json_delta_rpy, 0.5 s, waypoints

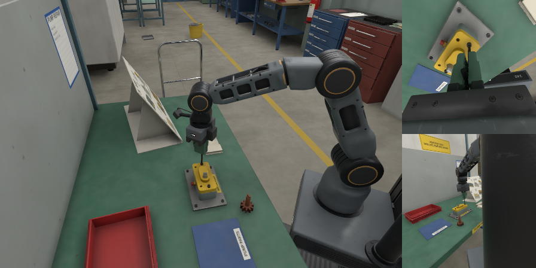R 514 149 130, 1 0 -100, -5 -100 0, 4. Base. Camera 241 696 633, 36 -72 -59, -90 -44 -1

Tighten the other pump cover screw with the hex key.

{"arm": {"position": {"x": -2.5, "y": 3.8, "z": -0.5}, "rotation": {"roll": -0.4, "pitch": 0.9, "yaw": 67.4}, "grip": 0.00}}
